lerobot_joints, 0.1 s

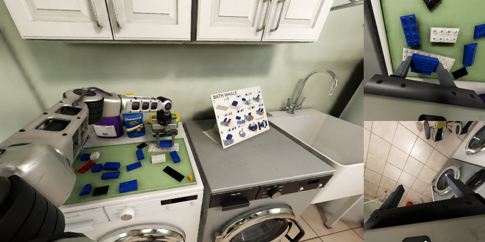R joints -10 107 31 135 -64 92 -129, 279 -292 1087, 0 0 -100, 0 100 0, 110. L joints 95 57 -113 68 100 -74 46, 505 439 911, 0 0 -100, -61 79 0, 62. Torso joints 432. Base. Head 36 29. Camera 114 53 1332, 71 52 -48, 59 -81 0
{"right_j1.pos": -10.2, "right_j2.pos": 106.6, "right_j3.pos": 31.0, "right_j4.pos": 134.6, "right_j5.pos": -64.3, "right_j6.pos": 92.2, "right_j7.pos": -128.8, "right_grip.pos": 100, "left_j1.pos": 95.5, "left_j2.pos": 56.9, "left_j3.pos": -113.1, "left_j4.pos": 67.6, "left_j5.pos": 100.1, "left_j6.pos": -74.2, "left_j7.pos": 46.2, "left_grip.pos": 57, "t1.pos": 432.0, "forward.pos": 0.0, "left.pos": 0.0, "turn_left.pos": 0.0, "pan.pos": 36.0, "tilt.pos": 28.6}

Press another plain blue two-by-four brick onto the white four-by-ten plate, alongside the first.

{"right_j1.pos": -10.2, "right_j2.pos": 106.6, "right_j3.pos": 31.0, "right_j4.pos": 134.6, "right_j5.pos": -64.3, "right_j6.pos": 92.2, "right_j7.pos": -128.8, "right_grip.pos": 100, "left_j1.pos": 95.5, "left_j2.pos": 57.0, "left_j3.pos": -113.1, "left_j4.pos": 67.7, "left_j5.pos": 100.1, "left_j6.pos": -74.2, "left_j7.pos": 46.2, "left_grip.pos": 48, "t1.pos": 432.0, "forward.pos": 0.0, "left.pos": 0.0, "turn_left.pos": 0.0, "pan.pos": 35.9, "tilt.pos": 28.6}
